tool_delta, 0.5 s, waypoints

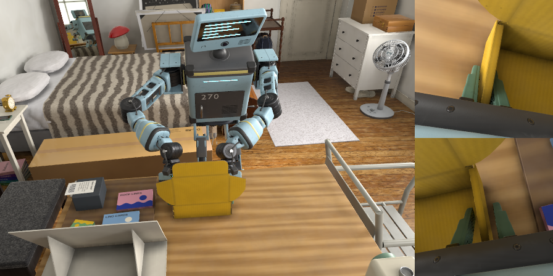R -163 928 984, 3 84 -54, -100 -1 -7, 30. L 61 944 996, 3 84 -54, -100 -1 -7, 15. Base. Camera 1767, -2 54 84, 100 3 0

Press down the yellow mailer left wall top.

R509502446500482498500 L491500518500502500515 B500500500
